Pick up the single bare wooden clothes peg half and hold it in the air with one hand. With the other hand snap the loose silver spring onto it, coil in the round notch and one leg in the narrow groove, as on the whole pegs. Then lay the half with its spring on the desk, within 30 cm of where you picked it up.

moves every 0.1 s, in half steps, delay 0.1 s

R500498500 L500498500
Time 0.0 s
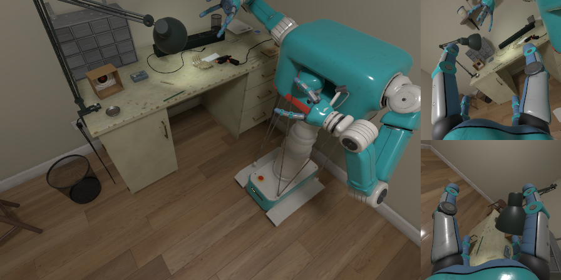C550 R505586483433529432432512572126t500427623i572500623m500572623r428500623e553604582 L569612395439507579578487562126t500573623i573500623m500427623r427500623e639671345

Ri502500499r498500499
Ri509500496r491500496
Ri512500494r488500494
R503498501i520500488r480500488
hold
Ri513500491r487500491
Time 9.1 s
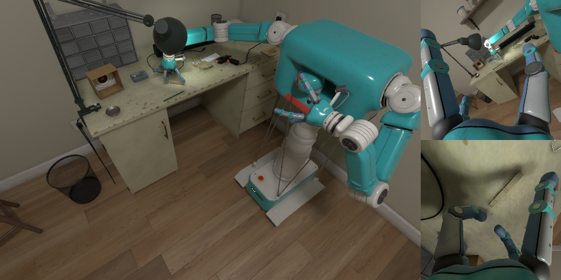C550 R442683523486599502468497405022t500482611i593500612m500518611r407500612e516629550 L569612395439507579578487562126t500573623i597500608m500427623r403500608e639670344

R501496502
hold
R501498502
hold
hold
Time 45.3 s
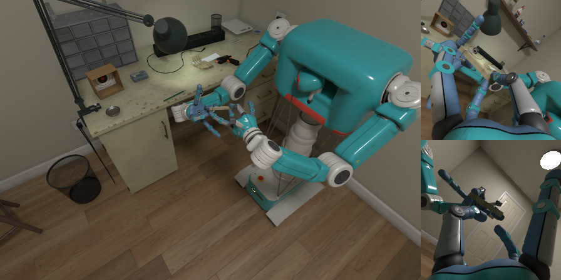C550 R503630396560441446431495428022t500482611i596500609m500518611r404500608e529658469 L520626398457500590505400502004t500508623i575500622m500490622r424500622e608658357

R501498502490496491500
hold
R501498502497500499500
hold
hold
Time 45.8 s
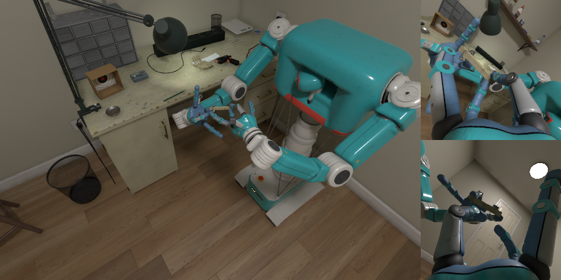C550 R503630397558434452432493427022t500482611i596500609m500518611r404500608e529657467 L520626398457500590505400502004t500508623i575500622m500490622r424500622e608658357

hold
Rt500497503m500503503
Rt500484511m500516511
Rt500466515m500536515
Rt500456510m500544510
Rt500460502m500540502
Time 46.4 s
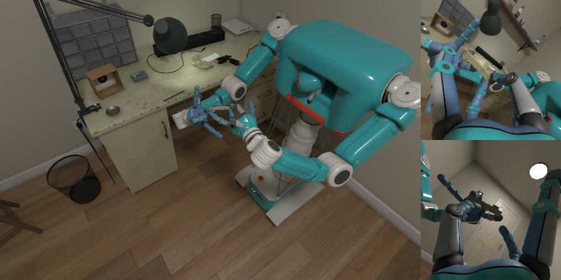C550 R503630397558434452432493427064t500461624i596500609m500539624r404500608e529657467 L520626398457500590505400502004t500508623i575500622m500490622r424500622e608658357

Rt500474497m500526497
Rt500488498m500514497
hold
Rm500501499
Rt500512500m500491500
Rm500488500
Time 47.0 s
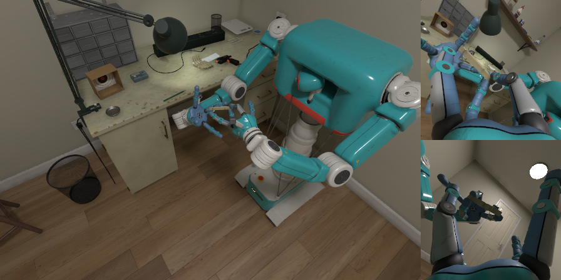C550 R503630397558434452432493427126t500427623i596500609m500572623r404500608e529657467 L520626398457500590505400502004t500508623i575500622m500490622r424500622e608658357

Rt500511499m500488500
Rt500508499m500489499
Rt500506500m500489500
Rt500506500m500488500
Rt500505500m500488500
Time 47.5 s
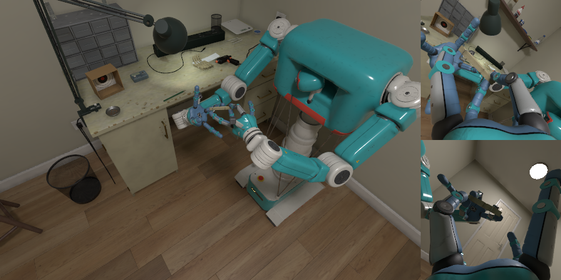C550 R503630397558434452432493427096t500444623i596500609m500553623r404500608e529657467 L520626398457500590505400502004t500508623i575500622m500490622r424500622e608658357

Rt500506500m500488500
Rt500507500m500488500
Rt500508500m500488500
Rt500508500m500488500
Rt500508500m500488500
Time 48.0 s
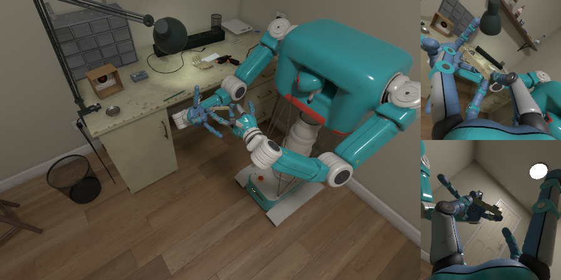C550 R503630397558434452432493427069t500454623i596500609m500537623r404500608e529657467 L520626398457500590505400502004t500508623i575500622m500490622r424500622e608658357

Rt500511500m500488500
Rt500512500m500488500
Rt500512500m500489500
Rt500512500m500494500
Rt500512500m500495500
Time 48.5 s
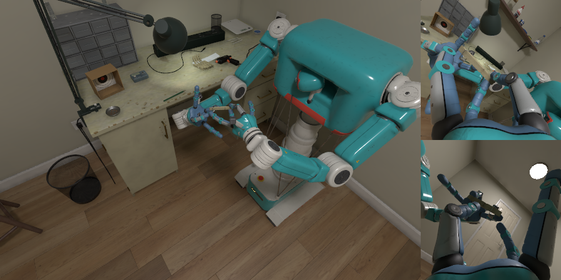C550 R503630397558434452432493427041t500468623i596500609m500522624r404500608e529657467 L520626398457500590505400502004t500508623i575500622m500490622r424500622e608658357

Rt500508500m500498499
Rt500504498m500491496r501500501
Rt500504500m500499500r499500500
Rt500505498m500494498r501500501
Rt500510496i497500502m500489494r505500504
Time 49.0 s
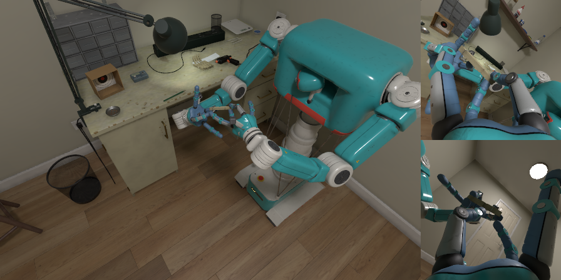C550 R503630397558434452432493427021t500480623i596500609m500515622r403500608e529657467 L520626398457500590505400502004t500508623i575500622m500490622r424500622e608658357

Rt500501500i500500499m500502501r501500500
Rt500502500i500500499m500497499r499500499
Rt500495503i502500498m500508504r495500495
Rt500498502i501500500
Rm500506502
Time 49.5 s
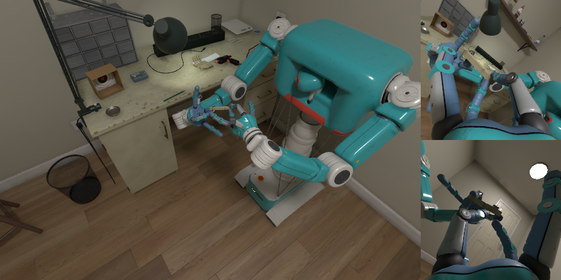C550 R503630397558434452432493427016t500484622i595500609m500513621r408500612e529657467 L520626398457500590505400502004t500508623i575500622m500490622r424500622e608658357

Ri501500500
hold
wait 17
R503496501
hold
R504496500500502500500
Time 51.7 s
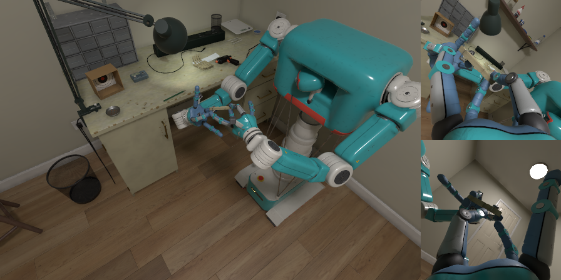C550 R503630397558434452432493427021t500483623i596500609m500517623r408500612e529657467 L520626398457500590505400502004t500508623i575500622m500490622r424500622e608658357

R506494500
R506494500500502500500
R504492499500502500500
R504494499499502498500
R504496500500502500500
